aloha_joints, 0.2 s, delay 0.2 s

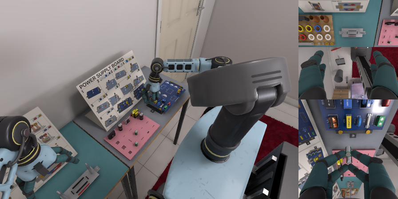R joints 73 69 -80 102 -81 76 30, 462 -272 103, 0 31 -95, -100 -1 0, 10, tips 19 -13 131, 19 14 130, -19 6 128, -19 -6 128. L joints 126 69 -98 116 -67 107 -41, 383 281 319, 0 0 -100, 0 -100 0, 112, tips 19 66 131, 19 -66 131, -19 -66 131, -19 66 131. Torso joints 678. Base. Camera 70 247 814, 41 -55 -73, -79 -61 2
[2.200, 1.206, -1.718, 2.019, -1.169, 1.865, -0.714, 1.00, 0.019, 0.066, 0.131, 0.019, -0.066, 0.131, -0.019, -0.066, 0.131, -0.019, 0.066, 0.131, 1.277, 1.205, -1.398, 1.784, -1.419, 1.323, 0.520, 0.09, 0.019, -0.013, 0.131, 0.019, 0.014, 0.130, -0.019, 0.006, 0.128, -0.019, -0.006, 0.128, 0.678, 0.000, 0.000, 0.000]

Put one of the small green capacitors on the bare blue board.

[2.199, 1.205, -1.719, 2.019, -1.170, 1.865, -0.713, 1.00, 0.019, 0.066, 0.131, 0.019, -0.066, 0.131, -0.019, -0.066, 0.131, -0.019, 0.066, 0.131, 1.251, 1.304, -1.360, 1.520, -1.330, 1.424, 0.155, 0.00, 0.019, -0.003, 0.127, 0.019, -0.003, 0.123, -0.019, -0.002, 0.124, -0.019, 0.001, 0.124, 0.678, 0.000, 0.000, 0.000]
